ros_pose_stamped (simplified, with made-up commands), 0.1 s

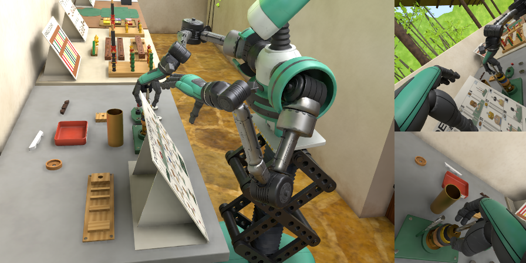R 478 -114 979, 1 -2 -100, 96 -26 2, 32, tips 15 24 124, 24 71 125, 6 71 125, -10 40 66, -22 39 59. L 409 207 1118, 31 -52 -80, -41 69 -60, 96, tips 15 12 123, 21 -106 124, 4 -106 125, -13 -107 122, -28 -104 102. Base. Camera 584 1169 1536, -20 -86 -46, -98 19 7
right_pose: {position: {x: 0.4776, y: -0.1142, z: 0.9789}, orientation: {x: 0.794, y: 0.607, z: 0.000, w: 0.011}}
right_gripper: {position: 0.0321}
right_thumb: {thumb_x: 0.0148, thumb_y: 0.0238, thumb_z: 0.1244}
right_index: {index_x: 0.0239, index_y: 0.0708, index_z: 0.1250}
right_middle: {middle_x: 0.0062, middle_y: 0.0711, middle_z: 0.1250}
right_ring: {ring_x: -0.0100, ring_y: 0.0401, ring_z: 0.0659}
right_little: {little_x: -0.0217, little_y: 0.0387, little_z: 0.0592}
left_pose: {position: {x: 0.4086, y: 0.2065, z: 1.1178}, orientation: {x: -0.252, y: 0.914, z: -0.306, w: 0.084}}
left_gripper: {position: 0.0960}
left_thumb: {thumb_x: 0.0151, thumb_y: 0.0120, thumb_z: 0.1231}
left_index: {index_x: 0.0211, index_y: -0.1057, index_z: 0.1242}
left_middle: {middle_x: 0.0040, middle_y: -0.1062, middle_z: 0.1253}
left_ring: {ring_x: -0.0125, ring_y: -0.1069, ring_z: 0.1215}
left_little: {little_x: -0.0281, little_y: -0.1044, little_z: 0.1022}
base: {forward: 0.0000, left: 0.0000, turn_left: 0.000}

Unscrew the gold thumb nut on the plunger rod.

right_pose: {position: {x: 0.4764, y: -0.1141, z: 0.9687}, orientation: {x: 0.795, y: 0.607, z: 0.003, w: -0.003}}
right_gripper: {position: 0.0252}
right_thumb: {thumb_x: 0.0148, thumb_y: 0.0282, thumb_z: 0.1244}
right_index: {index_x: 0.0238, index_y: 0.0669, index_z: 0.1250}
right_middle: {middle_x: 0.0062, middle_y: 0.0672, middle_z: 0.1250}
right_ring: {ring_x: -0.0100, ring_y: 0.0402, ring_z: 0.0661}
right_little: {little_x: -0.0213, little_y: 0.0389, little_z: 0.0593}
left_pose: {position: {x: 0.4100, y: 0.2060, z: 1.1178}, orientation: {x: -0.252, y: 0.914, z: -0.306, w: 0.084}}
